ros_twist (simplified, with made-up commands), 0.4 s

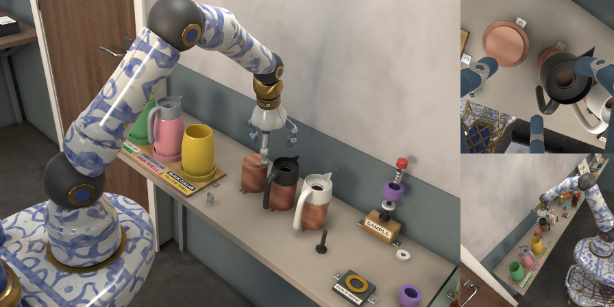R 583 -104 172, 19 -2 -98, -13 -99 -1, 93, tips 0 -55 146, 47 27 146, -48 27 146. Base. Camera -305 -615 853, 67 48 -57, 61 -79 5

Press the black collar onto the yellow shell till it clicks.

twist: {linear: {x: 0.009, y: -0.102, z: -0.018}, angular: {x: -0.01, y: -0.02, z: 0.01}}
gripper: {position: 0.094}
thumb: {thumb_x: 0.000, thumb_y: 0.000, thumb_z: 0.000}
index: {index_x: 0.000, index_y: 0.000, index_z: 0.000}
middle: {middle_x: 0.000, middle_y: 0.000, middle_z: 0.000}
cmd_vel: {linear: {x: 0.000, y: 0.000}, angular: {z: 0.000}}
